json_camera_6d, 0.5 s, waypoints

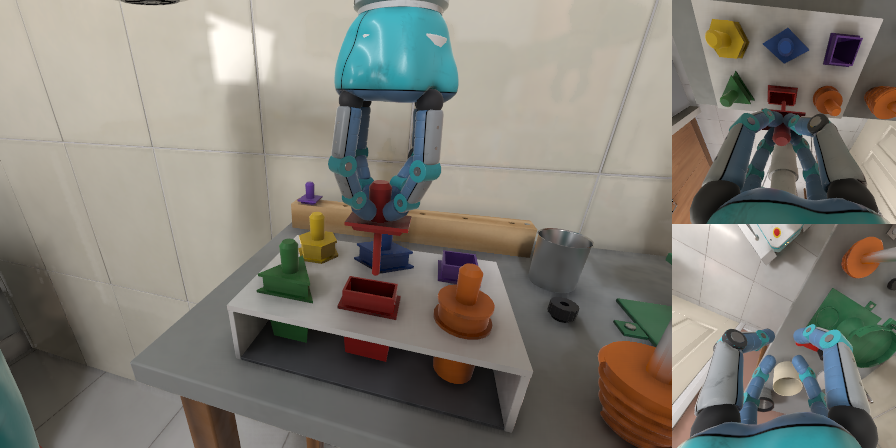R 360 7 27, 0 92 40, 57 -32 75, 32, tips 0 -23 123, 23 0 123, 0 23 123, -23 0 123. L 37 -18 248, -3 92 38, 84 -18 51, 10, tips 0 9 123, 11 0 122, 0 -14 123, -12 0 122. Base. Head 44 23. Camera 245, 0 -92 -39
{"right": {"position": [0.360, 0.007, 0.027], "rotation": [-0.819, -0.227, 0.526, 0.573, -0.324, 0.752], "gripper": 0.032, "thumb": [0.000, -0.023, 0.123], "index": [0.023, 0.000, 0.123], "middle": [0.000, 0.023, 0.123], "ring": [-0.023, 0.000, 0.123]}, "left": {"position": [0.037, -0.018, 0.248], "rotation": [-0.539, -0.334, 0.773, 0.842, -0.182, 0.508], "gripper": 0.010, "thumb": [0.000, 0.009, 0.123], "index": [0.011, 0.000, 0.122], "middle": [0.000, -0.014, 0.123], "ring": [-0.012, 0.000, 0.122]}, "base": [0.000, 0.000, 0.000], "head": [0.773, 0.398]}

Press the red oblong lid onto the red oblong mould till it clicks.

{"right": {"position": [0.360, 0.007, 0.027], "rotation": [-0.819, -0.227, 0.527, 0.574, -0.324, 0.752], "gripper": 0.033, "thumb": [0.000, -0.023, 0.123], "index": [0.023, 0.000, 0.123], "middle": [0.000, 0.023, 0.123], "ring": [-0.023, 0.000, 0.123]}, "left": {"position": [0.035, 0.002, 0.258], "rotation": [-0.539, -0.334, 0.774, 0.842, -0.182, 0.508], "gripper": 0.000, "thumb": [0.000, -0.015, 0.107], "index": [-0.022, -0.003, 0.093], "middle": [-0.001, 0.023, 0.093], "ring": [0.021, -0.003, 0.094]}, "base": [0.000, 0.000, 0.000], "head": [0.771, 0.398]}
